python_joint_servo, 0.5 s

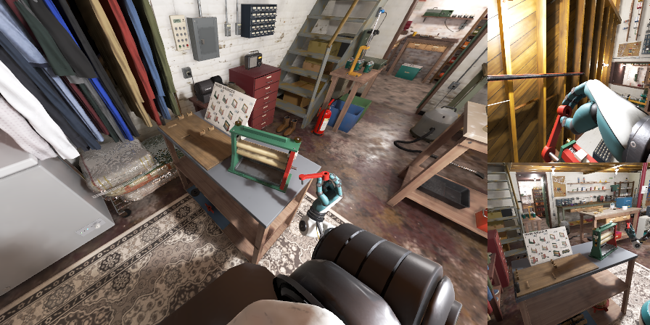R joints -27 41 69 -104 -109 -100, 207 -517 219, 60 3 80, -41 -84 35, 20, tips 13 27 125, 24 62 126, 6 62 125, -10 43 56, -22 42 51. Torso joints 346. Base. Head -35 43. Camera 74 -53 674, 57 -41 -71, -57 -82 2
arm.servo_j([-0.474, 0.716, 1.199, -1.819, -1.894, -1.748])
arm.gripper.move(0.020)
arm.move_thumb(0.013, 0.027, 0.125)
arm.move_index(0.024, 0.062, 0.126)
arm.move_middle(0.006, 0.062, 0.125)
arm.move_ring(-0.010, 0.043, 0.056)
arm.move_little(-0.022, 0.042, 0.051)
torso.move(0.346)
base.move(0.000, 0.000, 0.000)
head.move(-0.607, 0.758)

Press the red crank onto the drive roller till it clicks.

arm.servo_j([-0.500, 0.836, 1.004, -1.988, -1.897, -1.845])
arm.gripper.move(0.005)
arm.move_thumb(0.018, 0.052, 0.116)
arm.move_index(0.022, 0.049, 0.121)
arm.move_middle(0.006, 0.052, 0.121)
arm.move_little(-0.021, 0.041, 0.051)
head.move(-0.606, 0.759)
